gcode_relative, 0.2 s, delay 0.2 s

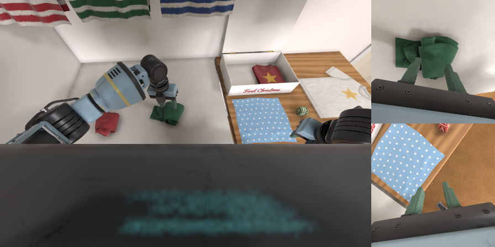R 318 -392 277, 29 -22 -93, -61 -79 0, 40. L 519 79 187, -2 -13 -99, -20 -97 13, 52. Base. Head 0 62. Camera 136 0 729, 47 0 -88, 0 -100 0

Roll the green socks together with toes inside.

T2 G91 G1 X-3.0 Y-13.8 Z5.1 A2.8 B-0.3 C-1.9 S51.7
